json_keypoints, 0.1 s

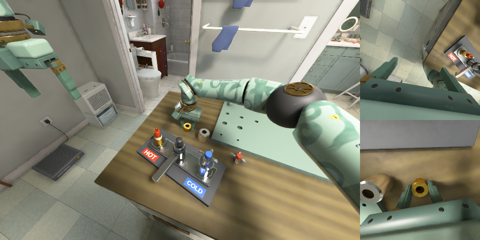R 584 5 17, 0 0 -100, 32 95 0, 39. L 436 369 272, 0 0 -100, 0 -100 0, 110. Base. Camera 181 7 441, 73 6 -69, 8 -100 0
{"right": {"points": [584.2, 5.2, 137.2, 574.7, -23.3, 17.3, 593.9, 32.8, 17.1]}, "left": {"points": [436.3, 368.7, 392.2, 436.2, 303.7, 272.2, 436.1, 433.7, 272.2]}, "base": [0.0, 0.0, 0.000]}

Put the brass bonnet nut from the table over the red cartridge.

{"right": {"points": [583.1, 5.6, 150.6, 580.0, -4.3, 30.6, 586.6, 14.8, 30.6]}, "left": {"points": [436.1, 368.5, 392.3, 436.1, 303.6, 272.3, 436.0, 433.6, 272.3]}, "base": [-0.1, 0.0, 0.000]}
